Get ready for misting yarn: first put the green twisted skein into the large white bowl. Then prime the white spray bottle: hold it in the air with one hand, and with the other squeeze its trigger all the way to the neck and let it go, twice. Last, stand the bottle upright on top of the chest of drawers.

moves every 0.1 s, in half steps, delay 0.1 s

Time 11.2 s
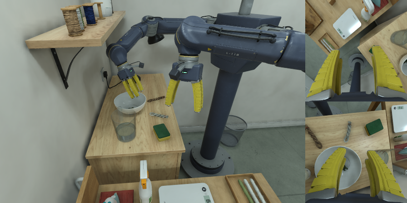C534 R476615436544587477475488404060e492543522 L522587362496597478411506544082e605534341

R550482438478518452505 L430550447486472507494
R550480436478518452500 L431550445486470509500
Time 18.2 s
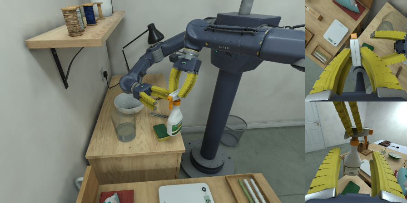C534 R508600396574500433433500426083e501584512 L522587386472591469426500567021e600531344

R547500458
R540500462
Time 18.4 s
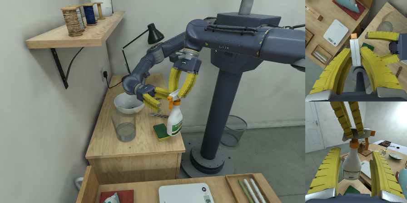C534 R513600391574500433433500426083e502585509 L522587386472591469426500567021e600531344

R531500472502502500500
R521500480
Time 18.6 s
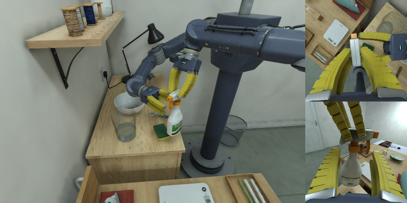C534 R518600387574500433433500426082e504586506 L522587386472591469425500567021e600531344

R511500490
hold
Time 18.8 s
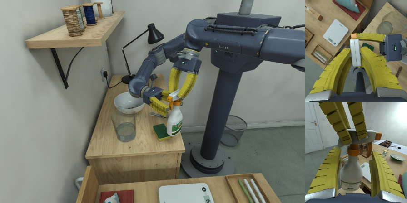C534 R520600385573501432432500427080e504586505 L522587386471591469426500567021e600531344

hold
R500500500500500500460
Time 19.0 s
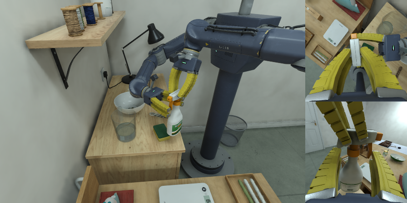C534 R521601384573501432432500427080e505586505 L522587386471591469426500567021e600531344

R500500500500500500460
R500500500500500500460
hold
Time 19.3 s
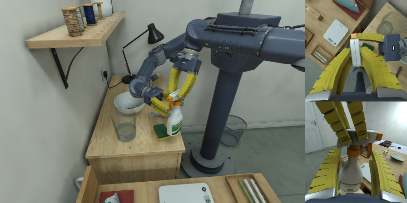C534 R521601384573501432432500427080e505586505 L522587386471591469426500567021e600531344

R500500500500500500460
R502498500498500500468
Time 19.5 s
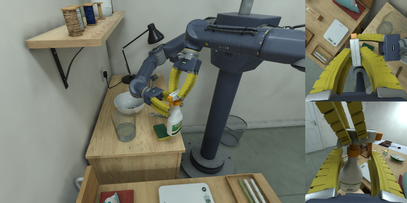C534 R520601384573501432432500427068e505586505 L522587386472591469426500567021e600531344

hold
R500498500500500500500
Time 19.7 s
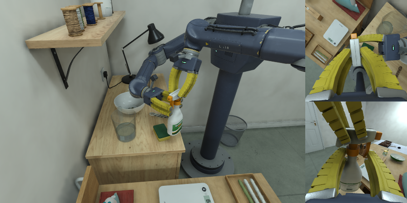C534 R521601384573501432432500427049e505586505 L522586386471591469425499567021e600531344

hold
hold
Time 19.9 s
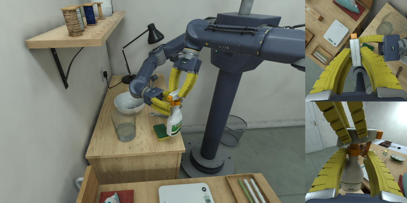C534 R521601384573501432432501427046e505586505 L522586386471590468426500567021e600531344

hold
hold
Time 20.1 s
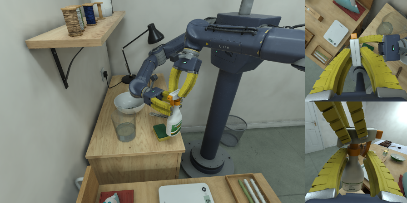C534 R521601384573501432432501427046e505586505 L522586386471590468426500567021e600531344

hold
R502496500
hold
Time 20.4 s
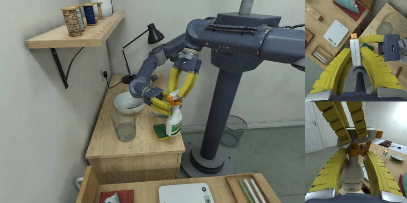C534 R521601384573501432432501427046e505586505 L522586386471590468426500567021e600531344

hold
hold
